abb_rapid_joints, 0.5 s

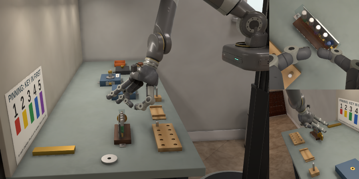R joints 19 50 45 112 83 -22 -21, 658 227 104, 44 28 -85, 62 -78 6, 11, tips 0 -18 158, 30 116 165, 0 16 160, -30 113 167. Torso joints 865. Base. Camera 791 1256 504, -13 -95 -30, -99 14 -3
MoveAbsJ [18.8,50.1,44.7,112.3,83.0,-22.0,-20.9], vmax, fine, tool0;
g_MoveTo 10.5;
Set_thumb [0.0,-17.9,157.9];
Set_index [30.3,115.9,164.5];
Set_middle [0.0,15.9,160.4];
Set_ring [-30.3,112.6,166.6];
Set_torso [865.3];
Set_base [0.0,0.0,0.0];

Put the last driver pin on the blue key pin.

MoveAbsJ [23.5,55.0,51.0,127.0,61.2,-38.2,10.3], vmax, fine, tool0;
g_MoveTo 12.4;
Set_thumb [0.0,-19.1,157.9];
Set_index [30.3,124.2,157.3];
Set_middle [0.0,16.5,160.4];
Set_ring [-30.3,123.7,157.9];
